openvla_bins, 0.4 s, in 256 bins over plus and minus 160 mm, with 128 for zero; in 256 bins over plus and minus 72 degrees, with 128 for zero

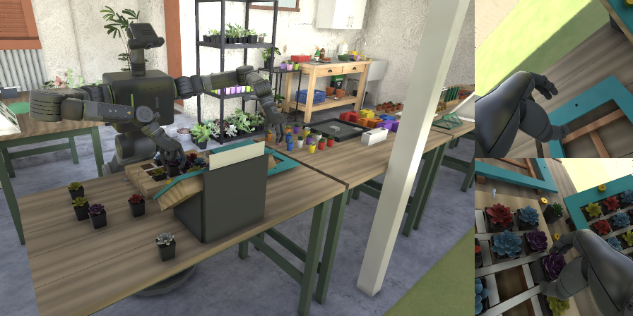R -261 23 1227, -3 91 41, 99 9 -11, 51, tips 16 13 124, 24 79 126, 6 79 126, -10 42 56, -22 42 51. L 154 -89 1332, -3 91 41, -61 -34 72, 57, tips 15 -11 124, 23 -83 125, 6 -82 125, -10 -40 66, -21 -39 60. Base. Camera 627, 3 -91 -41

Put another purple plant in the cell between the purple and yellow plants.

128 145 136 128 128 128 94 128 128 128 128 128 128 128 128 128 128 128 128 128 128 128 128 128 128 128 128 128 151 128 128 128 128 128 128 128 128 128 128 128 128 128 128 128 128 128 128
